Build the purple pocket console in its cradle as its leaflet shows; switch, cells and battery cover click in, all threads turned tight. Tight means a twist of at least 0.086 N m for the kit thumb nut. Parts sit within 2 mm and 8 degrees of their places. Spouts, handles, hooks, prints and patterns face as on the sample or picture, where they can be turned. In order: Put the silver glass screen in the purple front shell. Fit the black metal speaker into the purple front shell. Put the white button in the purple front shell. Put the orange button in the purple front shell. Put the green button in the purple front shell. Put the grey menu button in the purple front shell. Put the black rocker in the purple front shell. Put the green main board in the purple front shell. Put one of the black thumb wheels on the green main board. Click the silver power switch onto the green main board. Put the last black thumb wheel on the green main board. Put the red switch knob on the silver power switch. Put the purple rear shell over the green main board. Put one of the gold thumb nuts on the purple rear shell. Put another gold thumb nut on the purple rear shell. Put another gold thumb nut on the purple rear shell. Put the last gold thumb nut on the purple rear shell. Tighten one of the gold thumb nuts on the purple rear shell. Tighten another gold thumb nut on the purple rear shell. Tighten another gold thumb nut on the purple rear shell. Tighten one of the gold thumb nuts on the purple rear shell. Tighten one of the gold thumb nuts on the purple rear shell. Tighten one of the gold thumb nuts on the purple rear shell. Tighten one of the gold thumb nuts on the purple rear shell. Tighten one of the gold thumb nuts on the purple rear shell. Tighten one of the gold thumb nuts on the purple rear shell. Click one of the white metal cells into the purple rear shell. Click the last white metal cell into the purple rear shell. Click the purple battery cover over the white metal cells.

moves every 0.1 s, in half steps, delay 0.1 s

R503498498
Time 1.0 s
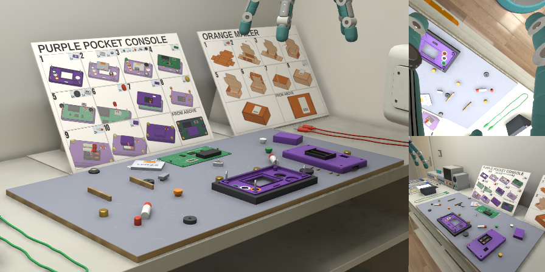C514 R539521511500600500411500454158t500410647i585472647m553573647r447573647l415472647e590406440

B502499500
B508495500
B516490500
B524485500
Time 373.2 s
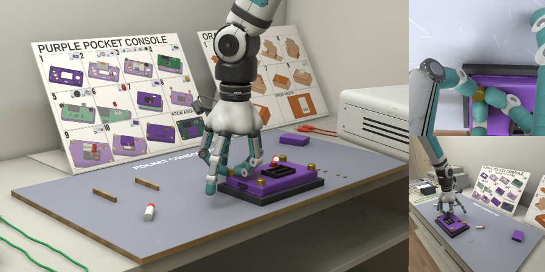C514 R515594547500600500599500485012t500486633i590471645m513509633r496513632l411471645e565445524

Rt500499499r500500499
Rt500495499i502499499m503504500r497504499l498499499
Rt500494500i512496493m500504500r495504500l488496493
Rt500496500i516495491m499504500r494503500l487496492
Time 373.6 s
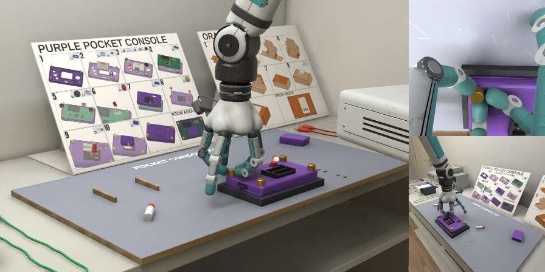C514 R516594547500600500599500484016t500484632i590471645m514511632r494514632l411471645e565445524

Ri515495490m497503500r496501501l487496492
Ri512496491l489496492
Ri505498495r500499501l491497494
Ri507498493l493498494
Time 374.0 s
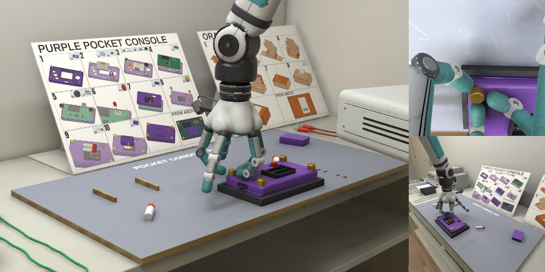C514 R515594548500600499599500484023t500480632i606466635m512515632r489517632l396466636e565445524

Ri504499496l495498495
R502494499i505498495
R502486499l498499498
R504472500500492500500l498500498
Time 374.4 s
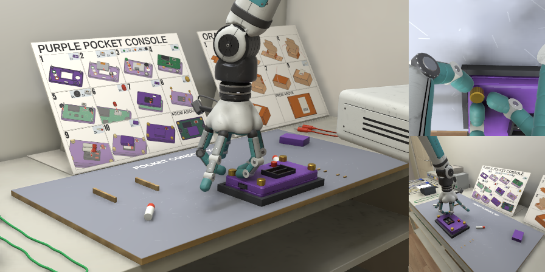C514 R515594547500600499599500484023t500480632i608465634m512515632r489516633l392464633e565445524

R507458503500478500500i502499498
R510456508501456502500i502500498
R515468512501428502500l495498495
R518482514500412500500l494498494
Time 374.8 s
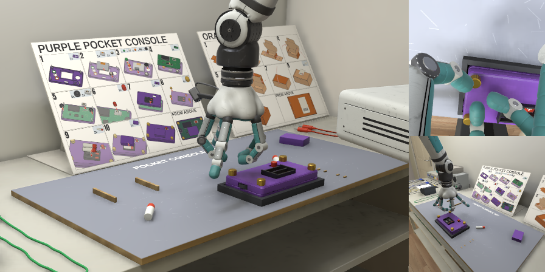C514 R516587548499600500600501502023t500480632i608464633m512515632r489516633l393465635e570441522

R518494514500406500500i505498495
R518498514498406501500
R520498516499406503500
R521498515499406503500
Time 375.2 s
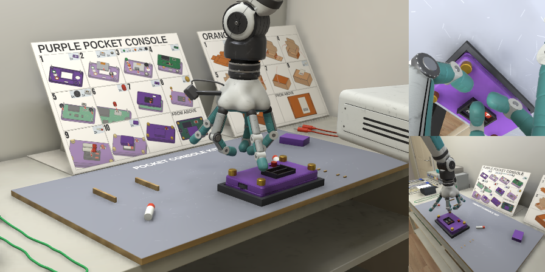C514 R520585552499600499576501564023t500480632i608465634m512515632r489516633l392465633e573440523

R520498513501406502500
R518498514501406502500i502500498
R518498514499406503500
R518498514499406503500
